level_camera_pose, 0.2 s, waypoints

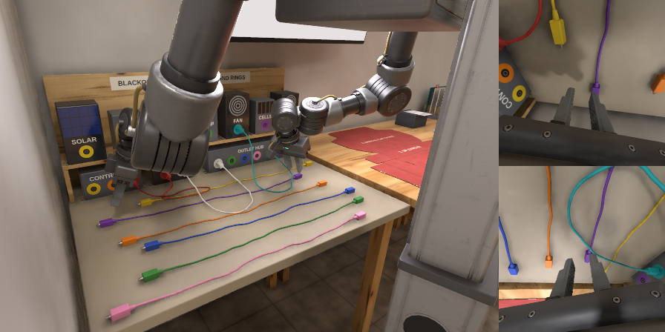R 152 375 915, 26 89 37, -84 2 54, 25. L -332 377 691, -38 92 -1, 28 11 -95, 25. Base. Camera 437, 1 38 93, 100 -2 0
R538594479526589537416502554025 L417594423462592499528511405025 B500500500

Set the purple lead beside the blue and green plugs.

R538594480526590536417501556025 L417594422462592498530510405025
